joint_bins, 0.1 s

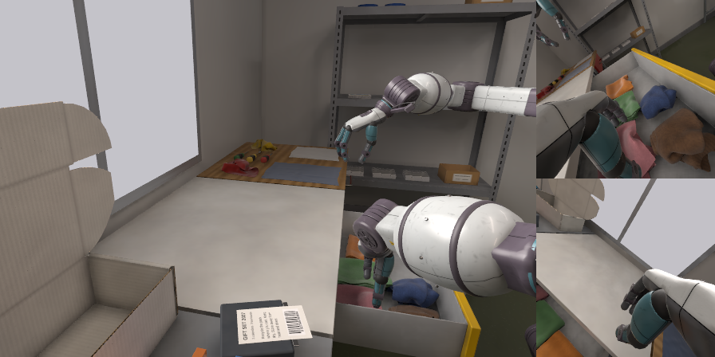R joints 120 64 -85 118 60 -63 50, 743 -237 992, 10 2 -99, 97 20 10, 32, tips 21 32 153, 30 84 155, 6 84 155. L joints 108 51 -97 101 108 -47 -51, 670 129 753, 0 0 -100, -2 100 0, 88, tips 21 -4 153, 30 -112 155, 6 -113 154. Torso joints 375. Base. Camera 769 898 1273, 22 -92 -31, -97 -23 1

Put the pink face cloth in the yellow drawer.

128 128 128 128 128 128 128 69 128 128 128 128 128 128 128 128 128 127 127 128 128 127 129 129 176 128 128 128 128 128 128 128 129 128 128 128 128 128
